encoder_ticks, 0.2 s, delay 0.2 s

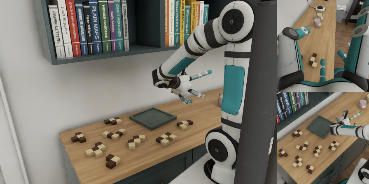R joints 10 -7 134 -74 69 -95, 389 -287 237, -4 -90 -42, -59 36 -72, 106, tips 0 -66 147, 113 -37 129, 34 47 147, -34 47 147, -112 -36 129. Torso joints 616. Base. Camera -170 560 564, 72 -62 -32, -66 -75 -4
2163,1973,3571,1211,2837,968,106,0,-66,147,113,-37,129,34,47,147,-34,47,147,-112,-36,129,616,0,0,2048

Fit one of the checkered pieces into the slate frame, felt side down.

2218,2016,3504,1361,2832,1101,75,0,-52,147,113,-36,129,23,33,147,-23,33,147,-113,-37,129,616,0,0,2048
